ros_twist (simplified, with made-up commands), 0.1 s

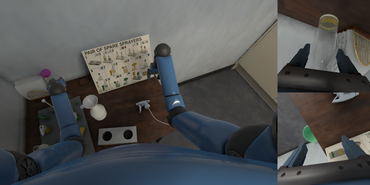R 556 -166 137, 0 0 -100, 0 100 0, 94. L 615 489 90, 66 48 -58, -59 81 0, 72. Base. Camera 95 -6 830, 47 -5 -88, -10 -100 0

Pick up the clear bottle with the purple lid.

right_twist: {linear: {x: 0.000, y: 0.000, z: 0.000}, angular: {x: 0.00, y: 0.00, z: 0.00}}
right_gripper: {position: 0.094}
left_twist: {linear: {x: 0.000, y: 0.000, z: 0.000}, angular: {x: 0.00, y: 0.00, z: 0.00}}
left_gripper: {position: 0.032}
cmd_vel: {linear: {x: 0.000, y: 0.000}, angular: {z: 0.00}}
